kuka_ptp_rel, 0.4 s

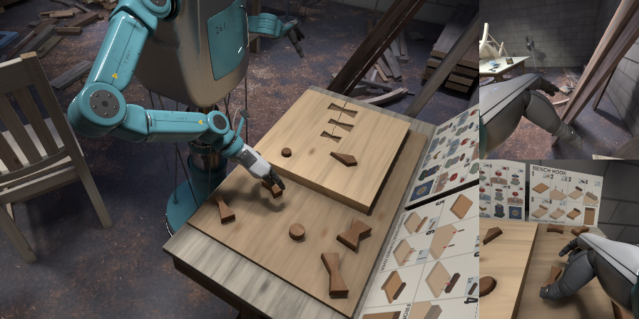R joints 39 71 -84 123 -8 -47 135, 399 -261 77, 26 47 -84, 87 -49 0, 53, tips 15 0 124, 15 93 125, 7 44 74. L joints -30 11 -15 144 121 104 -56, 237 366 144, 55 32 -77, 37 -92 -12, 96, tips 15 12 123, 21 -106 124, 4 -106 125. Torso joints 422. Base. Camera 633 -878 793, -34 62 -70, 88 47 -1

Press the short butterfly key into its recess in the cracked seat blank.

R: PTP_REL {A1 -1.09, A2 -1.00, A3 0.02, A4 -1.53, A5 -1.56, A6 0.48, A7 0.92}
R: GRIP(53.0)
